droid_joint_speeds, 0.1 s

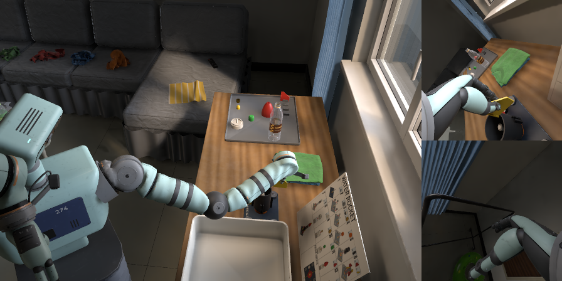R joints 149 49 -91 90 -102 105 -142, 405 -11 644, 0 0 -100, 100 0 0, 81, tips 13 -10 103, 18 89 104, 3 90 105. L joints 39 47 94 60 -36 -98 78, 135 813 203, -2 -2 -100, 78 -63 0, 0, tips 12 -33 105, 16 -44 105, 3 -45 105. Torso joints 293. Base. Camera 863 65 1242, -67 39 -63, 52 85 -2

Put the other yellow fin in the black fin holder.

[-0.01, 0.00, 0.00, 0.00, 0.00, 0.00, 0.00, 0.00, 0.000, 0.000, 0.000, 0.000, 0.000, 0.000, 0.000, 0.000, 0.000, -0.23, -0.10, 0.07, -0.32, -0.01, 0.33, 0.20, 1.00, 0.000, 0.000, 0.000, 0.000, 0.000, 0.000, 0.000, 0.000, 0.000, 0.000, 0.000, 0.000, 0.00]
